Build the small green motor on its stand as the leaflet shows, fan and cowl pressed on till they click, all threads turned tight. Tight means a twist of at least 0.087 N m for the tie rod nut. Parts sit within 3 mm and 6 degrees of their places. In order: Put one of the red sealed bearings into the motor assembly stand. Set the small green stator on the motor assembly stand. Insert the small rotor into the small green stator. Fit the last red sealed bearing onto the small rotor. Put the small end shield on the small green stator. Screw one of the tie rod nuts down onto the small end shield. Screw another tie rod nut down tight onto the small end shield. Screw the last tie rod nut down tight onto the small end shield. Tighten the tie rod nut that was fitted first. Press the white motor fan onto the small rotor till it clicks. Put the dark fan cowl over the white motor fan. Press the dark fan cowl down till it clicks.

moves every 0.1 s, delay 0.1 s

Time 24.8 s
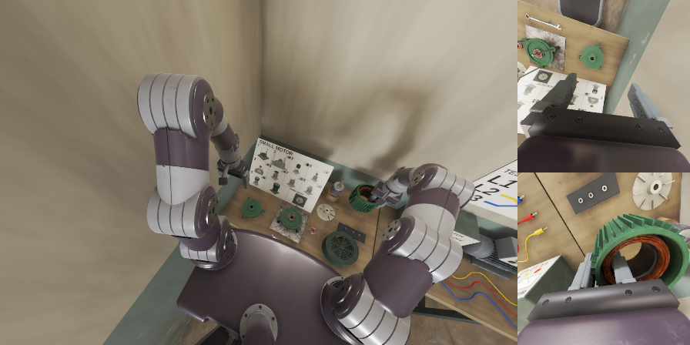C555 R635691335501600499423501564033e601585297 L475654345500600500408500538094e469539306

R452470494502493502500
R450474493502493503500
R449475494502493503500
R450477494502493503500
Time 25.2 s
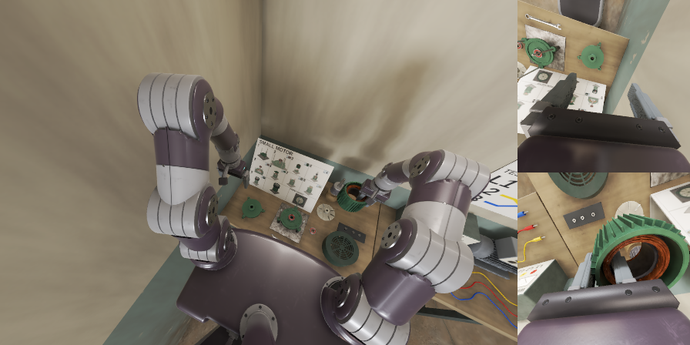C555 R614682332500600500417500556033e589570295 L475654345500600500408500538094e469539306

R450477494502493504500
R450477494502494504500
R450477494502494503500
R450477493501493503500
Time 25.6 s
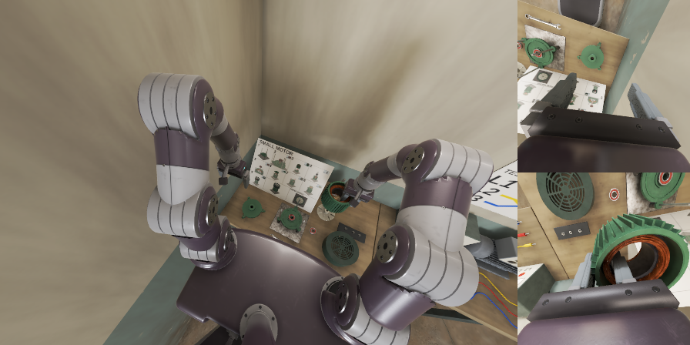C556 R593675329499600501412499547033e577560292 L475654345500600500408500538094e470539306

R450477493501493504500
R449477494502493504500
R450478494502493504500
R454481493501494504500
